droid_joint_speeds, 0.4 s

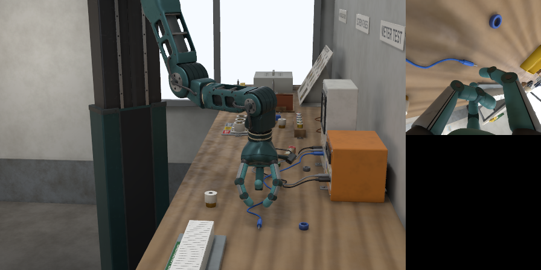R joints -8 20 72 8 -98 51, 530 26 909, 37 -33 -87, 64 -58 50, 32, tips 0 29 106, 19 11 152, -19 11 152. Torso joints 843. Base. Camera 1477 -752 1398, -81 53 -25, 55 83 -2

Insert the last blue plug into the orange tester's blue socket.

[-0.01, 0.01, -0.04, 0.00, 0.03, 0.00, 0.78, 0.000, 0.000, 0.000, 0.000, 0.000, 0.000, 0.000, 0.000, 0.000, 0.000, 0.000, 0.000, 0.000]
